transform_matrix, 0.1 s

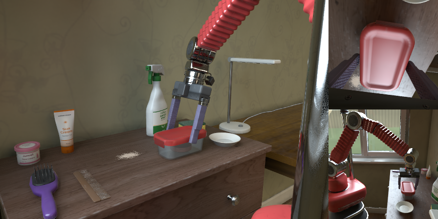R 440 371 61, -21 21 -95, -71 -70 1, 107. Camera -411 302 349, 96 14 -23, 14 -99 -1
matrix: 0.668 -0.713 -0.213 0.440 -0.683 -0.701 0.207 0.371 -0.297 0.007 -0.955 0.061; gripper: 0.107

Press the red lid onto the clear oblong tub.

matrix: 0.668 -0.713 -0.213 0.439 -0.683 -0.701 0.207 0.372 -0.297 0.007 -0.955 0.062
